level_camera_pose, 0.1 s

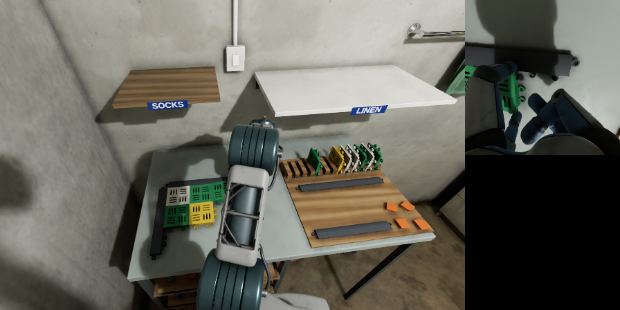R 53 694 573, -12 99 -3, 82 8 -56, 38, tips 0 -73 159, -24 0 96, 0 -16 125, -77 0 160. Base. Camera 1540, 0 67 74, 100 0 0
R513673393488599497582508444038t500500500i500500500m500500500r500500500 B500500500

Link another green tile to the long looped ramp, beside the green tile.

R513673393488599497582508444043t500488499i500500502m500497496r499500501
